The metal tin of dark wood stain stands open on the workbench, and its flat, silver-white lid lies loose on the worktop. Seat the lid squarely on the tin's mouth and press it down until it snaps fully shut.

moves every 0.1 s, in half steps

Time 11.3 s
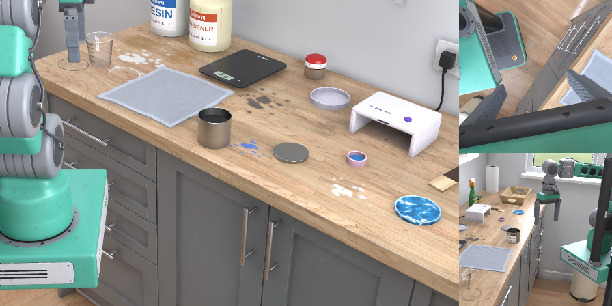C531 R422659615500600500492500600110e416600524

hold
R513504499500498500500
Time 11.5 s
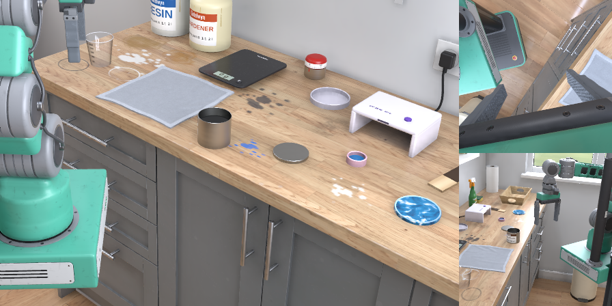C531 R422659615500600500492500600110e416600524

R536508497502496501500
R562514496504492500500
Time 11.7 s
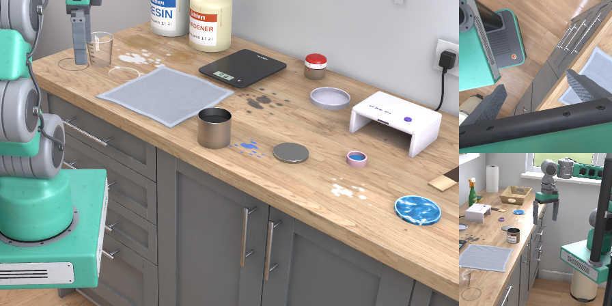C531 R427660615500600501490499599110e415602523

R579518497505490498500
R591524497503488497500
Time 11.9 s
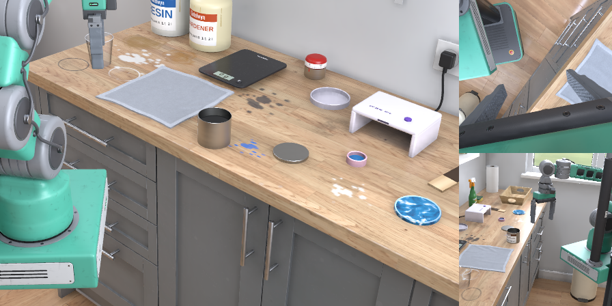C531 R436662615500600503486497599110e415605523

R600526497503488497500
R607528495504488495500
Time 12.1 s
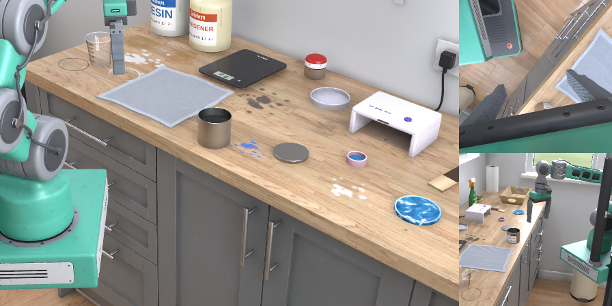C531 R447664614501600504481497598110e415607524

R607528495506490496500e505492515
R609528496504490495500e509490521
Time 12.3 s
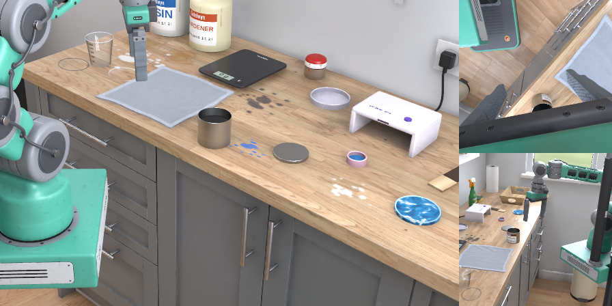C531 R459667613502600505477495597110e416607526

R608526493504488495500e516496526
R607526495503488493500
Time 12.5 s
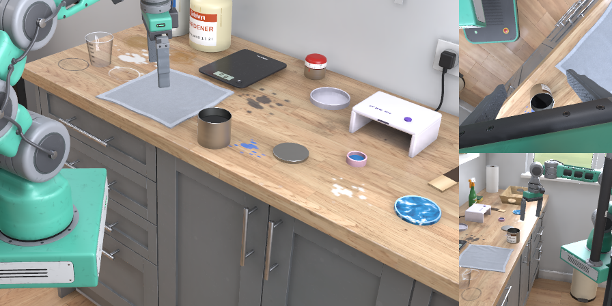C531 R470670613503600507472494596110e417606529

R609526496503488493500
R609526496503488493500
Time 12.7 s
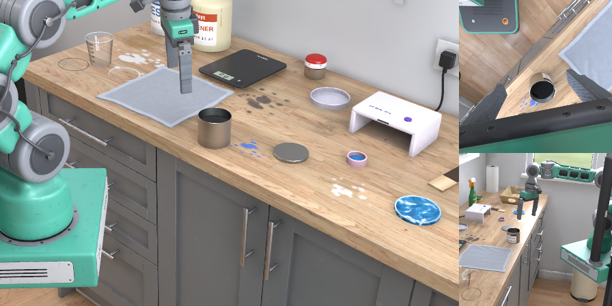C531 R482673612505600508468494595110e420607532

R610524494503490493500
R607524495501490492500
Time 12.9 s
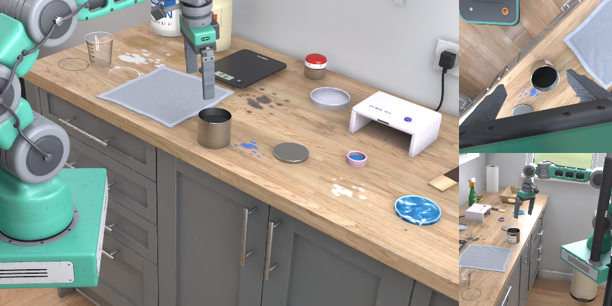C531 R493675611507599509464494593110e425607536

R607526495501488492500
R609526496501488492500
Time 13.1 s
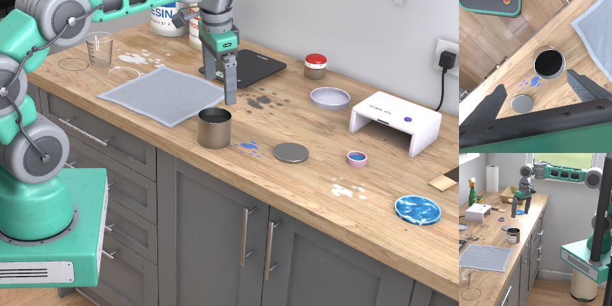C531 R504678611508599509460495591110e430608540

R609526496501490492500
R607528497499490491500
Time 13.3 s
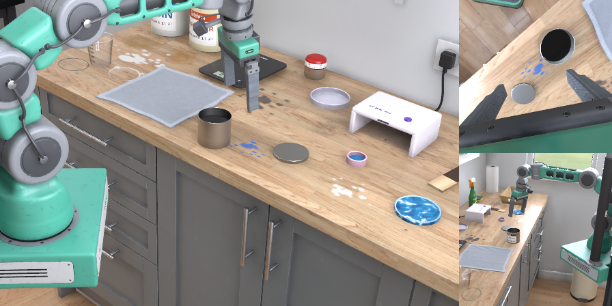C531 R516681610510599510456496590110e436610543

R604536498500488489500
R601546501500488489500e556536527
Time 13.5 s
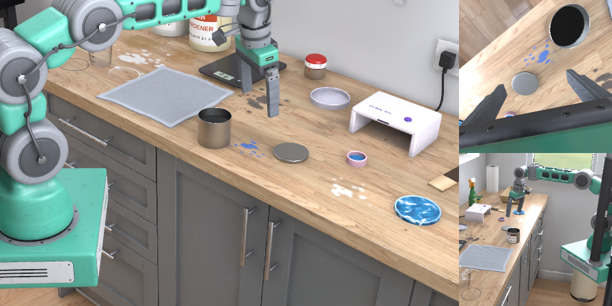C531 R527685610513599510452497588110e442613546

R594560503501488492500e556542527
R575568506500490494500e549540522
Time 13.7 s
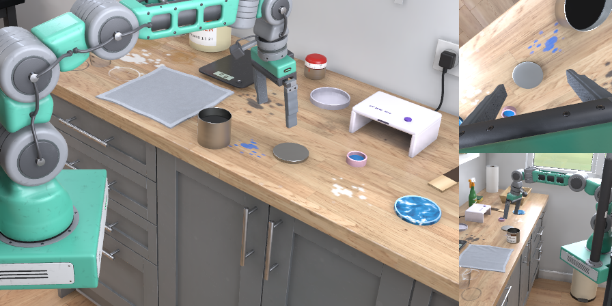C531 R536692610514598511448498586110e449617549

R557566508501492492500e538534519
R540556507500494494500e525526514
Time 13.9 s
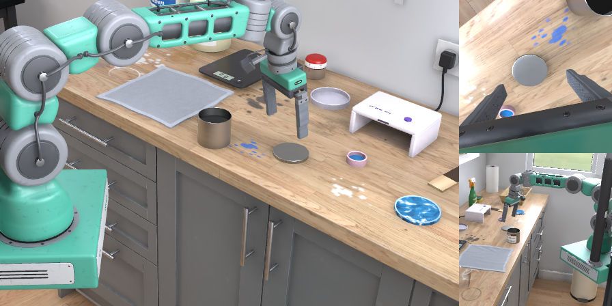C531 R542699610516598511446499584110e453621551

R528544507500496496500e520520510
R516528504501498496500e510512506
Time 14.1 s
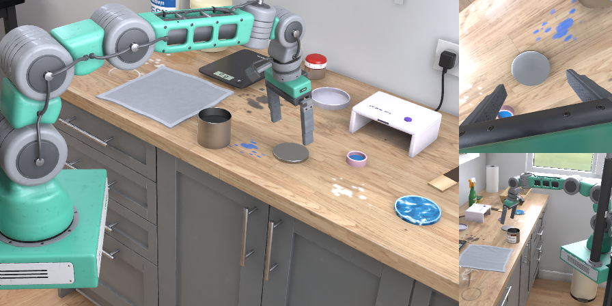C531 R544703611516598511445500584110e456623552

Re502506501
R499500502
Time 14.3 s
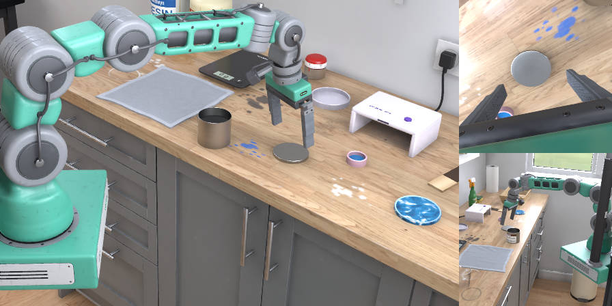C531 R544704611517598512445500583110e456624552

hold
hold
R500500500
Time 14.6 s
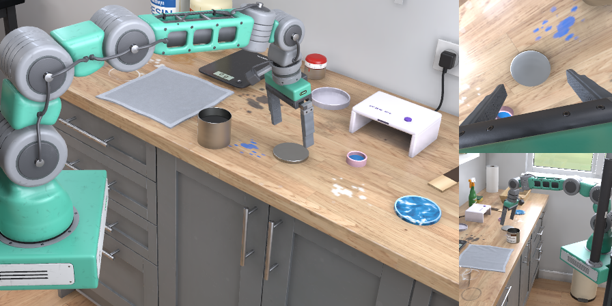C531 R544704611517598512445500583110e456624552

R501504498500500500490
R500524494
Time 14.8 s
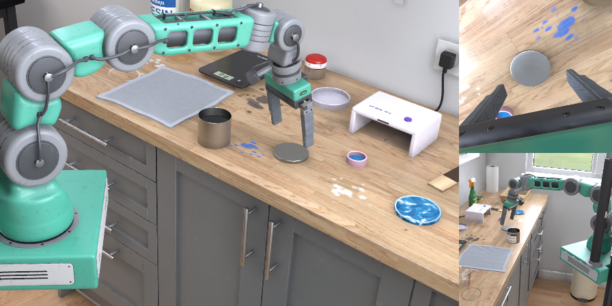C531 R544704611517598512445500583110e456624552

R500542489
R501548492
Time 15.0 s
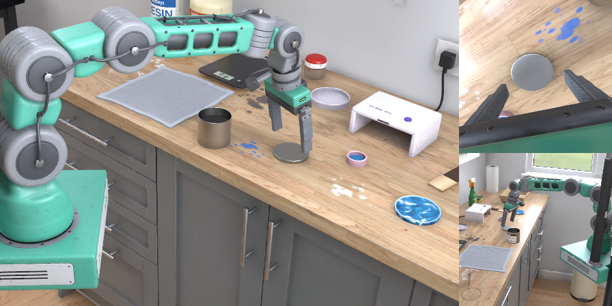C531 R544708610517598512445500583100e456625552

R502542494
R503530499
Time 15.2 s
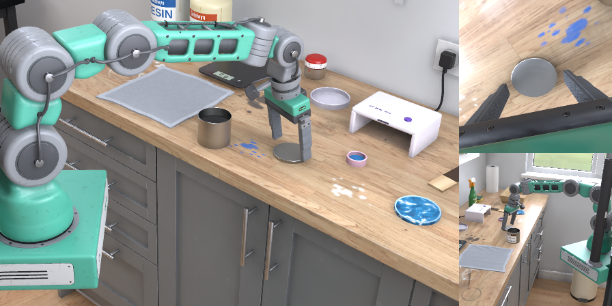C531 R545713609517598512445500583100e457626552

R504518501
R502510501
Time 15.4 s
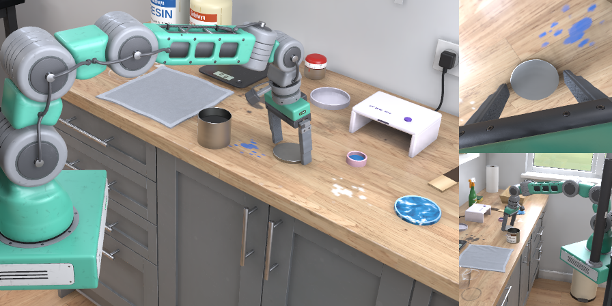C531 R545715610517598512445500583100e457627552

hold
hold
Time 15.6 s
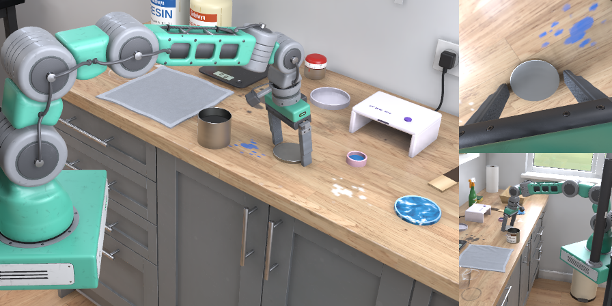C531 R545716610517598512445500583100e457627553

R500498500500500500460
R500500500500500500460
R500500500500500500460
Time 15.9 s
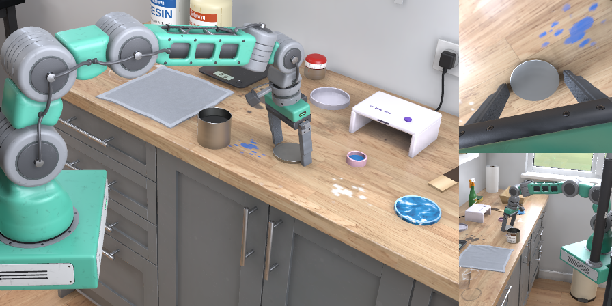C531 R545716610517598512445500583100e457627553

hold
hold
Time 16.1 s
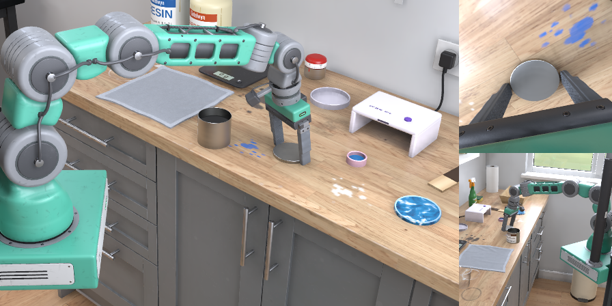C531 R545716610517598512445500583086e457627553

R500500500500500500460
R500500500500500500490
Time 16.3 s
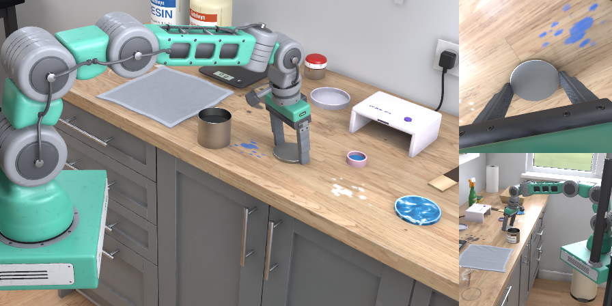C531 R545716610517598512445500583085e457627553

R500500500500500500490
R500500500500500500490
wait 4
R498478499
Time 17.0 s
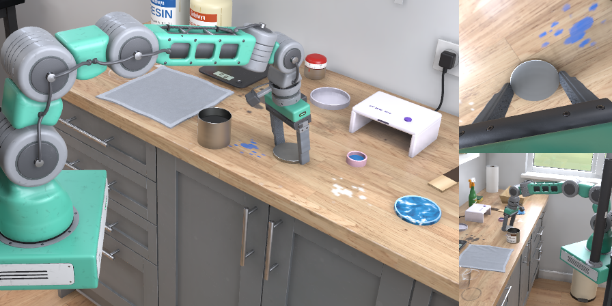C531 R545716610517598512445500583085e457627553

R496456500
R488434504
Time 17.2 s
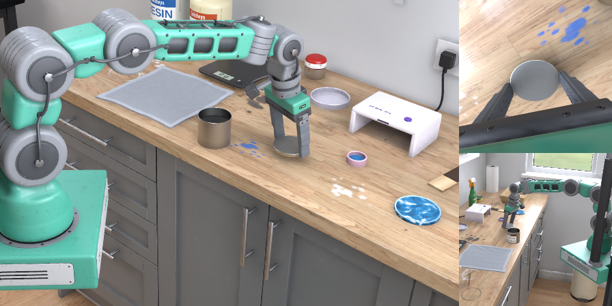C531 R544710610518598512445500583085e456626552

R478424506
R463414513
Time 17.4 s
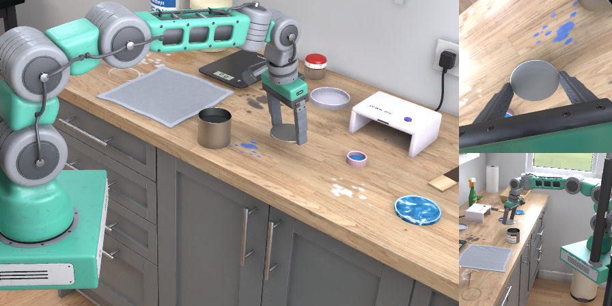C531 R542701611518598512445500583085e454622551

R446412517
R424430524
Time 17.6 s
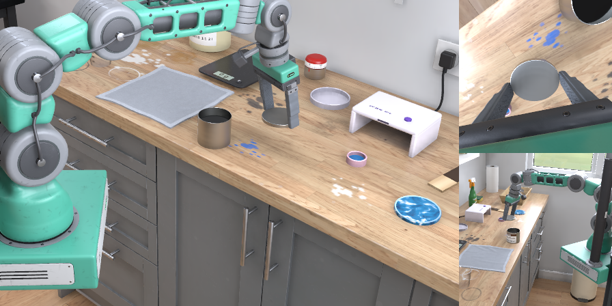C531 R535692613518598512445500583085e450618550

R407454530
R399474533
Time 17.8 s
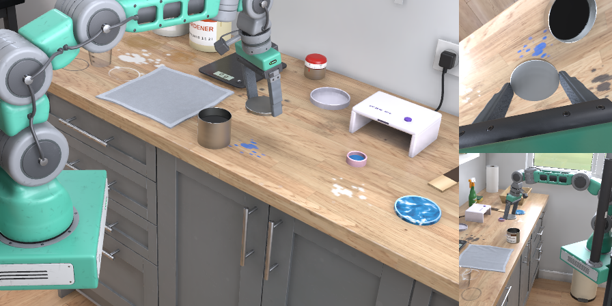C531 R525688616518598512445500583085e443614549

R397486532
R407492530
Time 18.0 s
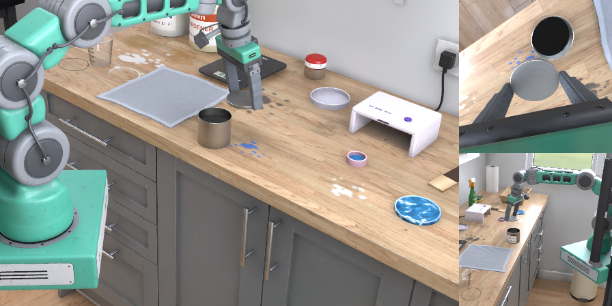C531 R514686620518598512445500584085e437612547

R421496525
R441496520
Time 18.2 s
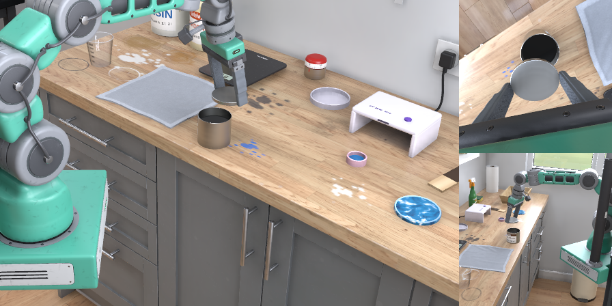C531 R506686622518598512445500584085e433610546

R455498515
R476498508
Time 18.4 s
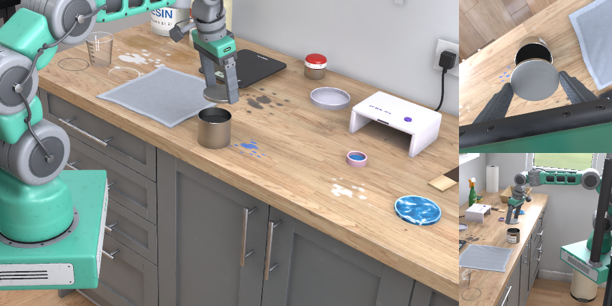C531 R502686624518598512445500584085e431610545

hold
R500500500
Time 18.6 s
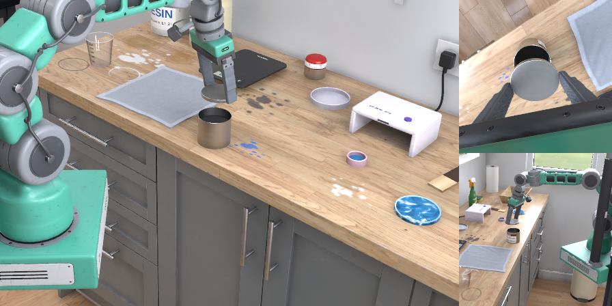C531 R502686624517598512445500583085e431610545

hold
R500502500
R494518498498500499500
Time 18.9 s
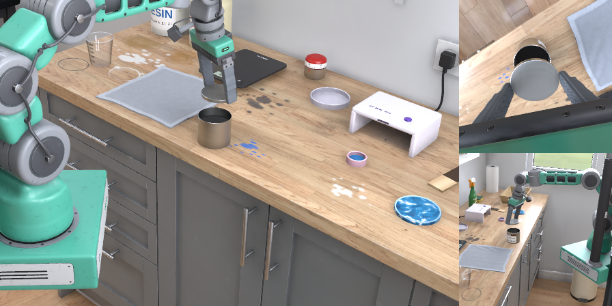C531 R502686624517598512445500583085e431610545

R490534494495500496500
R488540493493500495500
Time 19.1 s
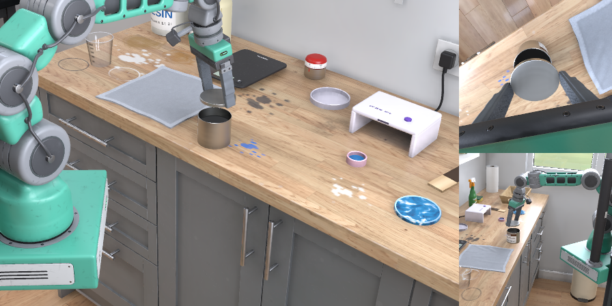C531 R501690623518598510445502583085e430610545

R491536496493500495500
R495532496493500495500
